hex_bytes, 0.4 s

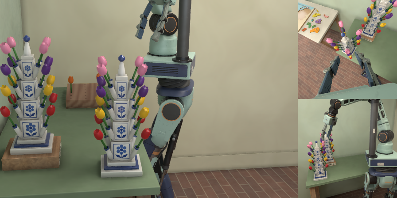R 3 183 1372, -30 88 -37, -77 0 63, 60. Base. Camera 643, 1 29 96, 100 -3 0

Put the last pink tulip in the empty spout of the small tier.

8088075788008008008FD800800800
